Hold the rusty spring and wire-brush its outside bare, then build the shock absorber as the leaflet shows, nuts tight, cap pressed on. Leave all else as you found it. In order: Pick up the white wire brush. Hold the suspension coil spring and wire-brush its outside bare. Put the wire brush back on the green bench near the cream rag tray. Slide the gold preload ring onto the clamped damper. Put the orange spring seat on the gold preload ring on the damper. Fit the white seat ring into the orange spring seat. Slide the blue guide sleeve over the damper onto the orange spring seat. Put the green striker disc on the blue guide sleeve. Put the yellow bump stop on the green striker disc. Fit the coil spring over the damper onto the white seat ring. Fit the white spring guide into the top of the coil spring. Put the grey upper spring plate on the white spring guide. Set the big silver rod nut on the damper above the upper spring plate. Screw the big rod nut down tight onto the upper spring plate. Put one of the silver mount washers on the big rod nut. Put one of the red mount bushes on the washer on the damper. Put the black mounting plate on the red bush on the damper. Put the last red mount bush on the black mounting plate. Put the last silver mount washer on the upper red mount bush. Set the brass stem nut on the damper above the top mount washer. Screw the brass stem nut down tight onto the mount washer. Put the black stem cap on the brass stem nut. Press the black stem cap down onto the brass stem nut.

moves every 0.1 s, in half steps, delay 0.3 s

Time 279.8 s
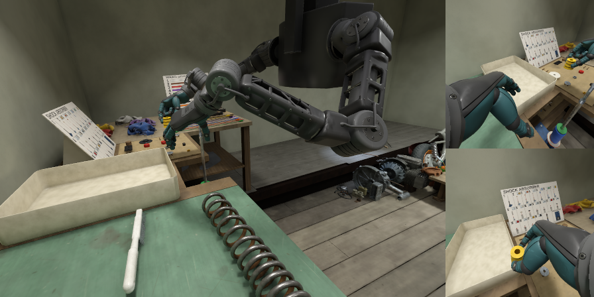C521 R441544457486579440403500523016t515525624i516567625m507545563r490543556e490521569 L471548398498587550600500504084t515503624i521404626m504404626r488403622e577545375

R584462463501492499500t503517495m500500499r500501500e486502455
R574472467500492500500
R548494478
R524516490
R509518497
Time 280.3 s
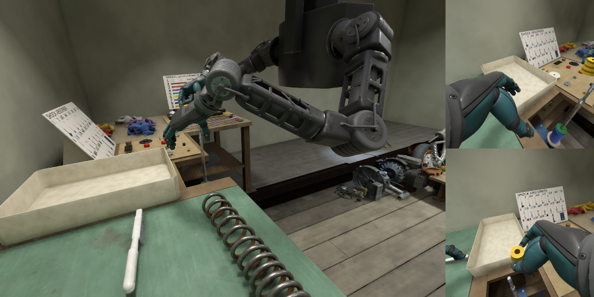C521 R465532447490579439401500516016t515525624i516567625m507545563r490543556e487522559 L470548398498587550600500504084t515503624i521404626m504404626r488403622e577545375

R501506499
hold
hold
R499508499
R499516499
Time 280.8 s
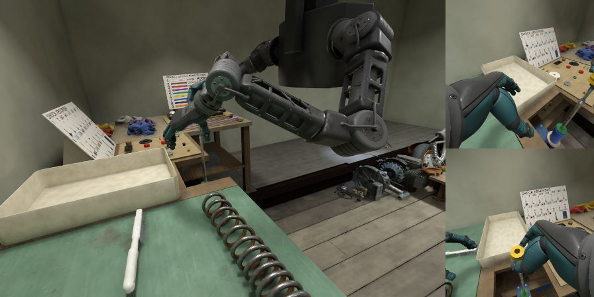C521 R473533443491579439401500514016t516525624i516567625m507545563r490543556e487524555 L471548398498587550600500504084t515503624i521404626m504404626r488403622e577545375

R499528499
R500538500t500517496
R501548501e510512513
R500552500e510512513
R500542500
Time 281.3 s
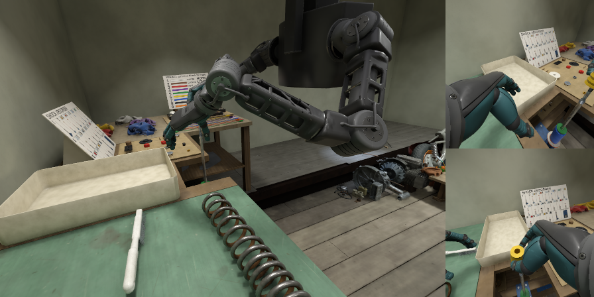C521 R472536443491579439401500514016t516525624i516567625m507545563r490543556e488525556 L470548398498587550600500504084t515503624i521404626m504404626r488403622e577545375

R500526500
R500514500
hold
hold
hold
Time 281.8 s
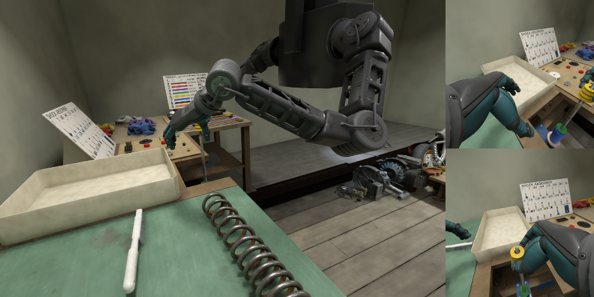C521 R472548443492579439401500514016t515525624i516567625m507545563r490543556e491529558 L471548398498587550600500504084t515503624i521404626m504404626r488403622e577545375

R500506500
R501516501
R501528501
R500538500
R500558500
R500578500e517520509
